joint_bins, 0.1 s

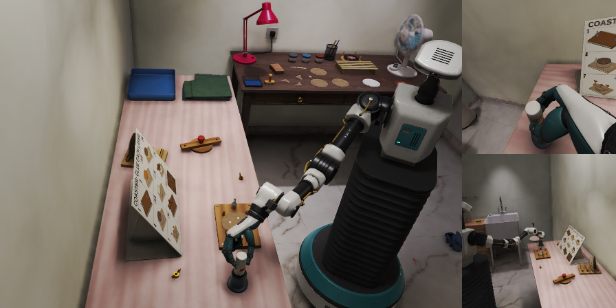R joints 64 15 46 3 -48 65, 790 -401 115, 59 37 -72, 52 -85 -1, 26, tips 15 26 124, 24 67 126, 7 67 125, -10 43 56, -22 42 51. Torso joints 249. Base. Camera 1497 -202 1079, -74 -28 -61, -41 91 8

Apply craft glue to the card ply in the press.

128 128 125 128 131 128 31 128 128 128 128 128 128 128 128 128 128 128 128 128 128 128 128 128 128 128
